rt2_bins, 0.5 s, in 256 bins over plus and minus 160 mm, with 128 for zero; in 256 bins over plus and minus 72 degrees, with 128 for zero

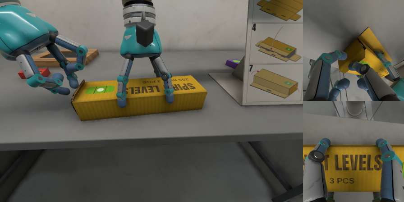R 381 -99 35, -24 5 -97, 82 54 -18, 121, tips 0 -66 125, 65 0 125, 0 69 124, -69 0 125. L 416 38 65, -11 -43 -90, 97 -22 -1, 1, tips 0 -5 119, 27 0 123, 0 -20 91, -19 0 91. Base. Head -21 36. Camera 159 -31 180, 75 -29 -59, -36 -93 0

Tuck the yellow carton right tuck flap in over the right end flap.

0 128 128 128 128 128 128 40 128 128 128 128 128 128 128 128 128 128 128 128 127 125 128 128 128 128 242 128 128 128 128 128 128 128 128 128 128 128 128 128 128 128 128 128
